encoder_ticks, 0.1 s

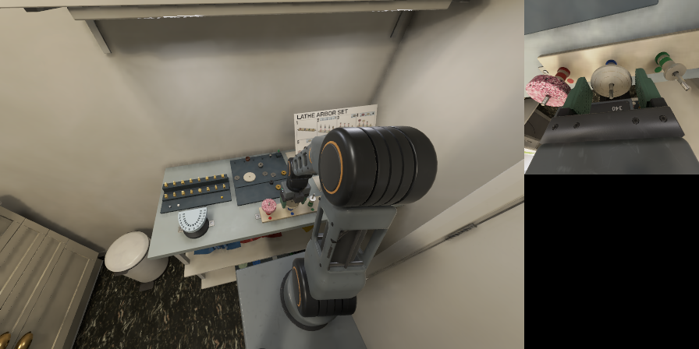R joints 12 7 135 0 38 -12, 362 -63 75, 0 0 -100, 0 -100 0, 68. Torso joints 488. Base. Camera 17 147 664, 65 -16 -75, -24 -97 0
2181,2128,3589,2045,2476,1917,68,488,0,0,2048

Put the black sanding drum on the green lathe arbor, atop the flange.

2178,2071,3556,2045,2564,1919,68,488,0,0,2048
